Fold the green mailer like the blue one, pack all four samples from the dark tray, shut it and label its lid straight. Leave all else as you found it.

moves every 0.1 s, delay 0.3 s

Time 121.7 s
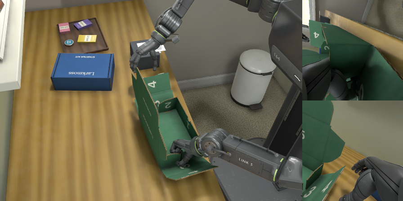C549 R493707476494592462406482471069t512498604i518580606m504580605r490580602l476581589e559657561 L519738393450580468533483407000t511473592i517462587m505462553r491463547l482465543e606679345

Re502519499
Re502517499
hold
hold
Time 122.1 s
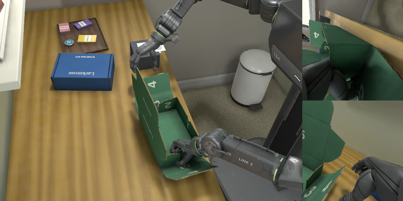C549 R493707476494593463406482471069t512498604i518580606m504580605r490580602l476581589e560664562 L519738393450580468533483407000t511473592i517462587m505462553r491463547l482465543e606679345

hold
hold
R504522496498501500500
R508544492496503500500
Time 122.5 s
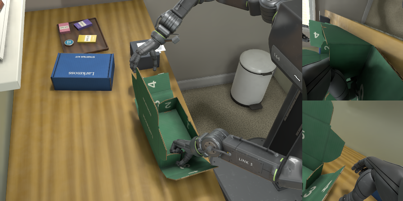C549 R493707476494592462406482471069t512498604i518580606m504580605r490580602l476581589e560668561 L519738393450580468533483407000t511473592i517462587m505462553r491463547l482465543e606679345

R512553486494503500500
R513544482494503501500
R513527477494502501500
R513512473496502501500
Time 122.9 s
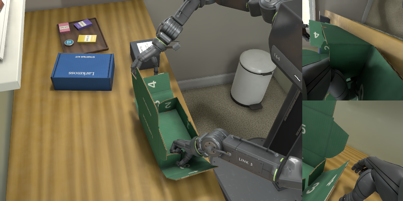C549 R494717474493591460405482474069t512498604i518580606m504580605r490580602l476581589e561671561 L519738393450580468533483407000t511473592i517462587m505462553r491463547l482465543e606679345

R512499472500499504500
R512492472504495507500
R511487472508491509500
R511484471510487510500
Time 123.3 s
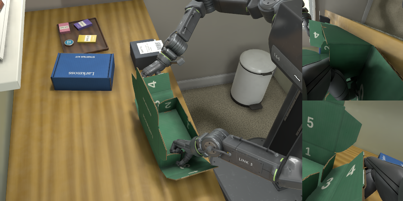C549 R498726466491589454405479477069t512498604i518580606m504580605r490580602l476581589e560679557 L519738393450580468533483407000t511473592i517462587m505462553r491463547l482465543e606679345

R511486472511484510500
R511489474510482509500t501501500r500499500
R510493479510480507500i501499500m500499500l500499500
R509496484509479506500t500502500i501498500l500501500
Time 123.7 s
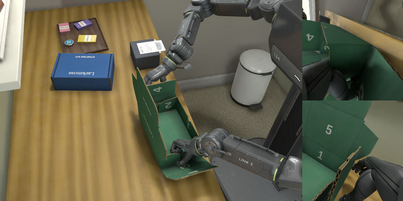C549 R502721456486591462411471464069t512498604i517580605m504580605r490580602l476581589e556682552 L519738393450580468533483407000t511473592i517462587m505462553r491463547l482465543e606679345

R510500487508478505500t500505501m500498500r500499500l500499501
R509502489508478504500t500513501i504493501m500496500r500497500l500497502 Lt503477486i503513490
R508503492509478503500t501525499i503486502m500493500
R508504494509478502500t501527497i502484501m500492500r500495500l501495502
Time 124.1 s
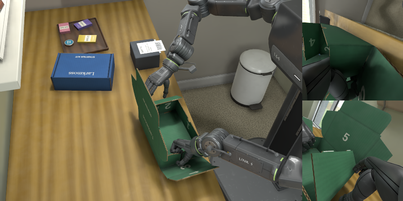C549 R504719449485594470426470440068t513500604i514582605m503579605r490580602l476581589e552679548 L519738393450580468533483407000t511473592i517462587m505462553r491463547l482465543e606679345

R508506497508478501500t502531492i500479499m501488499
R508506498508478501500t501495500i501503499m500498500r500498500l500495501
R508507498507478500500t503492500i501503499m500497500r500496500
R508508497507478498500t504488501i501502500m500495501r500494500l500495500
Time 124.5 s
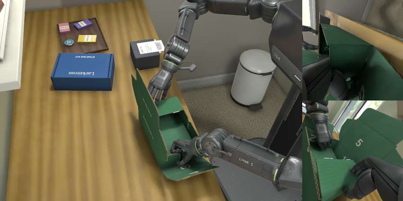C549 R507720447489597477446474420042t510518604i517571606m503574605r490576602l477577591e549674546 L519738393450580468533483407000t511473592i517462587m505462553r491463547l482465543e606679345

R507510498507478497500t503490500i500497500m501494501
R506510500507479498500t501496500m501493501e493498487
R504508502505486498500t500499500e495500490
Rt499502500m501495500e497500494
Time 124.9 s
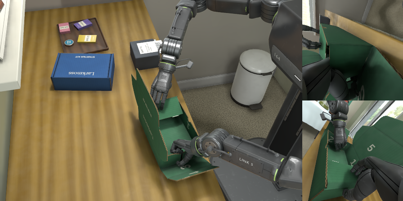C549 R510722446494598483471482406046t512512604i518570605m503571605r490570602l477571592e547669544 L519738393450580468533483407000t511473592i517462587m505462553r491463547l482465543e606679345

hold
Rm501495500
hold
R500502501501499500500t500503500i500498500m500497500l500498500
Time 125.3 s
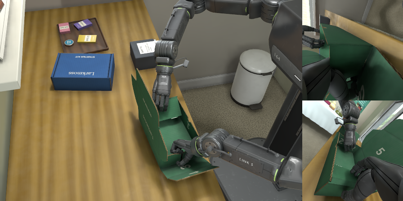C549 R511724446498599487486487402046t513510604i518568606m503569606r490569602l477570592e545669540 L519738393450580468533483407000t511473592i517462587m505462553r491463547l482465543e606679345

R500505501502493502500t501508499i500496499m499497499r500499500l500494500
R500507501502486505500
R501510501502482507500
R500511501502480508500i500499500r500499500
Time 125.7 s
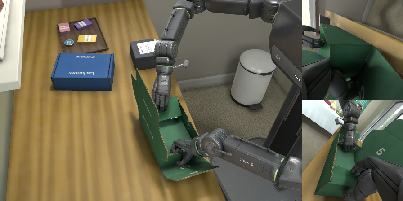C549 R511724446498599488488487402043t512512604i517567605m504568606r490569602l477569592e545669540 L519738393450580468533483407000t511473592i517462587m505462553r491463547l482465543e606679345

R499512501502481508500t500503500
R498513501502483509500t500505500i500497500m501496500l500498500
R497514502501484510500i500496500r500499500l500497500
R495516503500485510500i500495500
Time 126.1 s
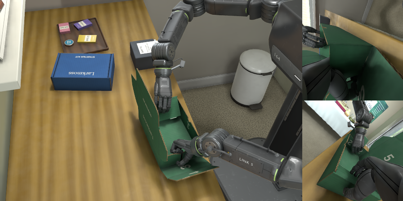C549 R511727446491599489511490401036t513517604i517564605m503567605r490568602l477564592e544671538 L519738393450580468533483407000t511473592i517462587m505462553r491463547l482465543e606679345

R493517506496486509500t500504500m500497500l500497500
R492518507493488508500t500505500i500495500m500497500r500499500
R494514506494492505500t500506499i500495500m500497500l500498500
R497509504t500507498i500493499m500496499r500498500l500497500
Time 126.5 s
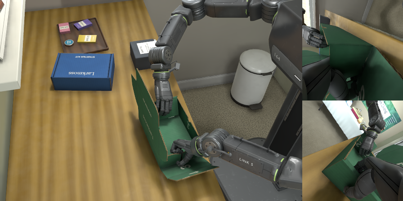C549 R510731447482597487532493406030t513520604i517562605m504564605r490567602l477561592e544674536 L519738393450580468533483407000t511473592i517462587m505462553r491463547l482465543e606679345

R499505501t500507498i500493499m500496500l500497500
R500505501t500507499i500493499m500496500r500498499l500497500
R500505501t501506499i500493499m500497500r500498499l500498500
R500506501t501508498i500493499m500496499r500498500l500497500e499500498
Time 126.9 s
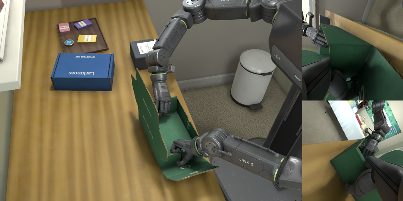C549 R508735448478595479542490410020t513527603i518559605m504559604r490566602l477558592e546679537 L519738393450580468533483407000t511473592i517462587m505462553r491463547l482465543e606679345

Rt501510497i500493499m500496499l500497500
R500506501499500500500t501512496i500493498r500498500
Rt501513496i500492498m500497500r500498500l500498500
Rt502515495i499491498r500497500
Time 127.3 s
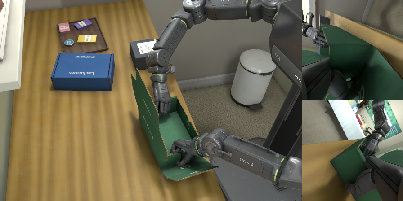C549 R508736448478595479541490409013t513529603i518555605m504555604r490563602l477555592e545679537 L519738393450580468533483407000t511473592i517462587m505462553r491463547l482465543e606679345

Rt502516494m500497499l500498500
Rt502517493i499490497m500496499r500497500
Rt502519492i500489496m500495498r500497499
Ri500488496r500497499l500499500
Rt503520491r500497500
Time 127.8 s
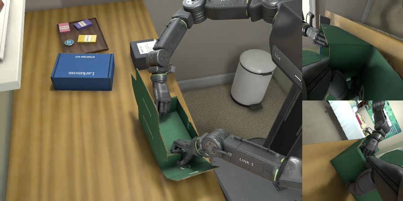C549 R508736448477595479541490409012t513530603i517554605m504554604r490560602l477552592e545678537 L519738393450580468533483407000t511473592i517462587m505462553r491463547l482465543e606679345

Rt502519492
Rt502516494i500490497m500496499
Rt502514495i500491498m500497500r500498500
Rt502513495i500492498
Rt501512496i499493498m500498499
Rr500499500
Rt502516494i499491497m500497498r500499500
Rt504526487i499485495m500494498r500497499
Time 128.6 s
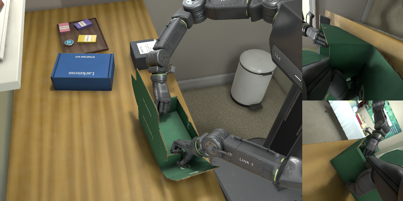C549 R508736448477595479541490409011t513529603i518553605m504553605r490554602l477551592e545678537 L519738393450580468533483407000t511473592i517462587m505462553r491463547l482465543e606679345

Rt504530484i500483494m500493497r500496499
Rt504531483i500482493m500492497l500499500
hold
Rr500498500
hold
Rr500498500
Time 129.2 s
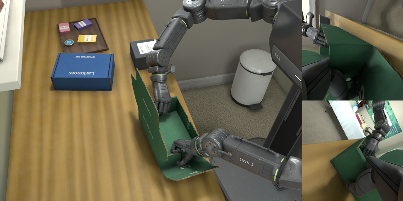C549 R508736448477595480541490409008t513531603i519551605m503551604r490551601l477551592e545678537 L519738393450580468533483407000t511473592i517462587m505462553r491463547l482465543e606679345

hold
hold
Lt500487493i501507495
Rt504531482i498486494r500498499 Lt500501500i500501500
Li500499500
